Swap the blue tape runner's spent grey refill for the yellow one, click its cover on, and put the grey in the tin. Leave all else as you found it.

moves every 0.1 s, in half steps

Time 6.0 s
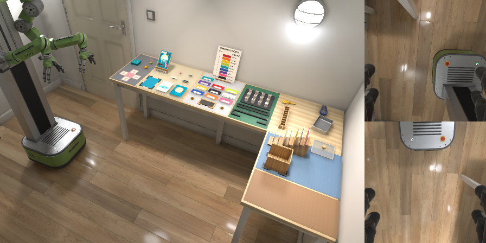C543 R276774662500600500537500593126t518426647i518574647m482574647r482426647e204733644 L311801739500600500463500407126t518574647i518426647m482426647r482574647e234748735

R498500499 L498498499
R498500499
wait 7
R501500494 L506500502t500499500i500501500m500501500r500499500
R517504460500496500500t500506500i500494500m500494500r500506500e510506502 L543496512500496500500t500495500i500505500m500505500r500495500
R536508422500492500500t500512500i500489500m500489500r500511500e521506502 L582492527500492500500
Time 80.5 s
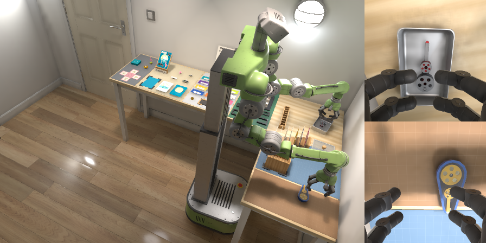C543 R691804450500600500409500542064t518460647i518540646m482540647r482460646e619746479 L760802595500600500424500564020t518518631i518482631m482482630r482518630e683738589

hold
hold
L498500499
hold
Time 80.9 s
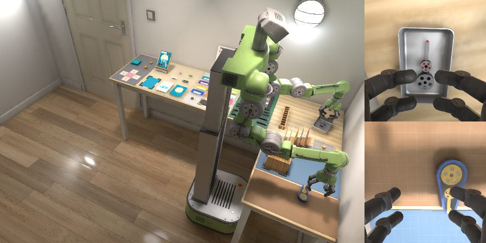C543 R691804450500600500409500542064t518460647i518540646m482540647r482460646e619746479 L761802596500600500423500564020t518518631i518482631m482482630r482518630e683737589

hold
hold
hold
hold
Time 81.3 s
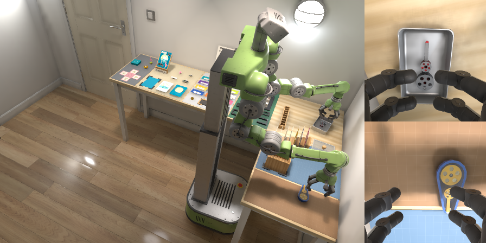C543 R691804450500600500409500542064t518460647i518540646m482540647r482460646e619746479 L760802595500600500424500564020t518518631i518482631m482482630r482518630e683737589

hold
hold
hold
hold
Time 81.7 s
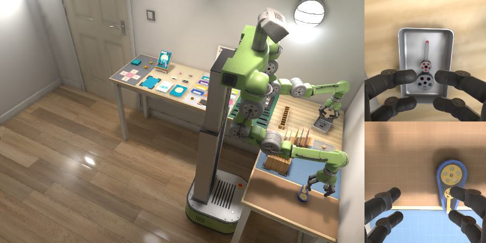C543 R691804450500600500409500542064t518460647i518540646m482540647r482460646e619746479 L760802595500600500424500564020t518518631i518482631m482482630r482518630e683737589

hold
hold
hold
hold
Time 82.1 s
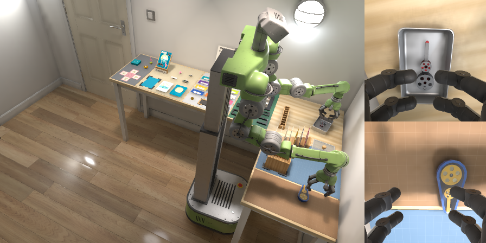C543 R691804450500600500409500542064t518460647i518540646m482540647r482460646e619746479 L760802595500600500424500564020t518518631i518482631m482482630r482518630e683737589

done
